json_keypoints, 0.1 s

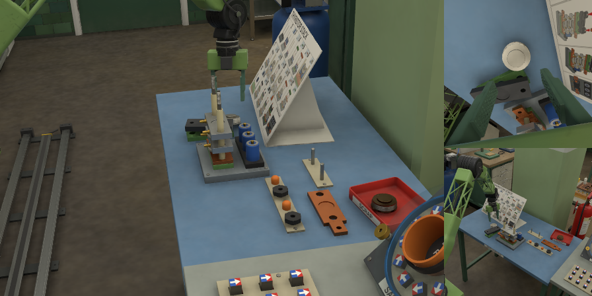R 834 237 88, -5 -17 -98, 97 -25 0, 68. Base. Camera 592 -1401 793, 11 88 -46, 99 -16 -5
{"arm": {"points": [839.4, 257.7, 205.7, 791.3, 248.1, 87.6, 876.6, 225.7, 87.7]}, "base": [0.0, 0.0, 0.000]}

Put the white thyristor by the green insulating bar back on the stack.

{"arm": {"points": [842.0, 266.8, 187.0, 794.9, 251.9, 69.1, 881.0, 233.2, 70.0]}, "base": [0.1, 0.0, 0.000]}
